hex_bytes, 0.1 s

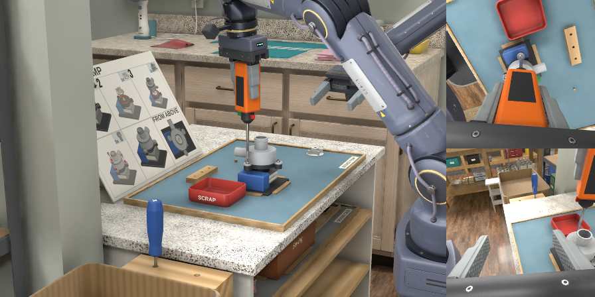R 235 341 1578, -57 34 -75, -80 0 61, 80. L 47 313 1559, 7 100 6, -61 0 79, 42. Base. Camera 546, 0 27 96, 100 1 0

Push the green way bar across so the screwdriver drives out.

80080080080080080045D8047FD821800800800B51800800800
